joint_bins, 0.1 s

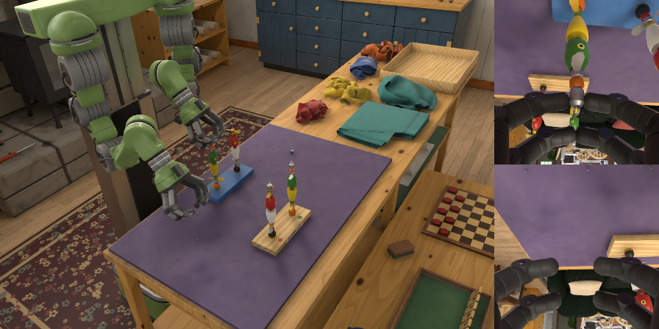R joints 14 -23 56 100 48 -116 -62, 532 -271 955, 63 0 -78, 0 100 0, 30, tips 18 -23 131, 18 23 131, -18 23 131, -18 -23 131. L joints -54 -30 81 83 18 -138 2, 424 -46 1017, 63 5 -78, -7 100 0, 10, tips 19 12 131, 18 -14 131, -18 -7 131, -18 6 132. Torso joints 658. Base. Camera 1180 -847 1679, -52 64 -57, 81 59 -7

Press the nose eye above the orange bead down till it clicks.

128 128 128 128 128 128 128 61 128 128 128 128 128 128 128 128 128 128 128 128 128 128 128 128 128 128 128 13 128 128 128 128 129 127 128 128 128 128 128 128 128 128 128 128
